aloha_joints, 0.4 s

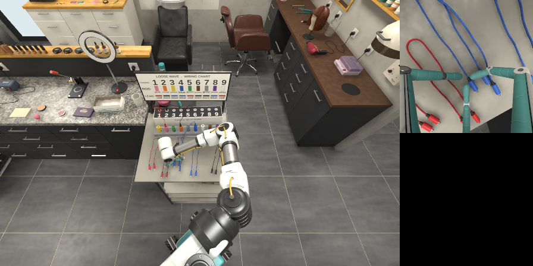R joints 66 47 -99 103 64 -73 -100, 519 -245 871, 0 -9 -100, -96 28 -2, 20, tips 0 -17 168, 14 8 168, -14 9 168. Torso joints 533. Base. Head -42 57. Camera 28 -55 2043, 40 -35 -85, -66 -75 0
[1.152, 0.818, -1.733, 1.805, 1.112, -1.281, -1.748, 0.12, 0.000, -0.017, 0.168, 0.014, 0.008, 0.168, -0.014, 0.009, 0.168, 0.533, 0.000, 0.000, 0.000, -0.725, 1.003]

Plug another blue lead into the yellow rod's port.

[1.135, 0.812, -1.728, 1.776, 1.133, -1.252, -1.772, 0.03, 0.000, -0.008, 0.168, 0.009, 0.005, 0.167, -0.008, 0.004, 0.168, 0.533, 0.000, 0.000, 0.000, -0.723, 1.003]
